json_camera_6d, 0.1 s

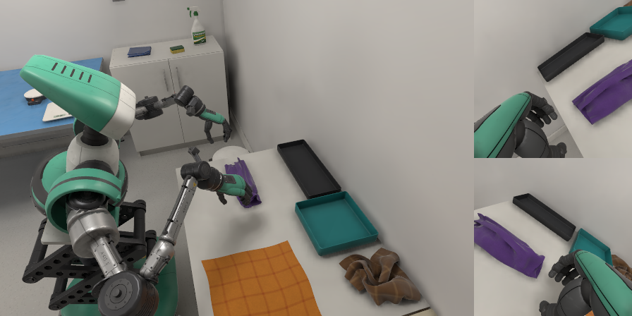R -13 130 973, 2 68 73, 93 -27 23, 41, tips 15 19 124, 21 75 126, 4 75 125, -12 75 122, -27 76 110. L -74 -74 1228, 10 85 51, -99 16 -7, 40, tips 15 -19 124, 21 -74 125, 4 -74 125, -12 -75 122, -28 -77 109. Base. Camera 802, -5 -78 -63
{"right": {"position": [-0.013, 0.130, 0.973], "rotation": [-0.359, -0.677, 0.642, 0.933, -0.274, 0.233], "gripper": 0.041, "thumb": [0.015, 0.019, 0.124], "index": [0.021, 0.075, 0.126], "middle": [0.004, 0.075, 0.125], "ring": [-0.012, 0.075, 0.122], "little": [-0.027, 0.076, 0.110]}, "left": {"position": [-0.074, -0.074, 1.228], "rotation": [0.141, 0.498, -0.855, -0.985, 0.155, -0.072], "gripper": 0.040, "thumb": [0.015, -0.019, 0.124], "index": [0.021, -0.074, 0.125], "middle": [0.004, -0.074, 0.125], "ring": [-0.012, -0.075, 0.122], "little": [-0.028, -0.077, 0.109]}, "base": [0.000, 0.000, 0.000]}

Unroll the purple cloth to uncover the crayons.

{"right": {"position": [-0.012, 0.130, 0.971], "rotation": [-0.359, -0.677, 0.642, 0.933, -0.274, 0.233], "gripper": 0.041, "thumb": [0.015, 0.019, 0.124], "index": [0.021, 0.075, 0.126], "middle": [0.004, 0.075, 0.125], "ring": [-0.012, 0.075, 0.122], "little": [-0.027, 0.077, 0.110]}, "left": {"position": [-0.072, -0.071, 1.223], "rotation": [0.139, 0.504, -0.852, -0.983, 0.172, -0.058], "gripper": 0.039, "thumb": [0.015, -0.020, 0.124], "index": [0.021, -0.073, 0.125], "middle": [0.004, -0.073, 0.125], "ring": [-0.012, -0.074, 0.122], "little": [-0.028, -0.075, 0.109]}, "base": [0.000, 0.000, 0.000]}
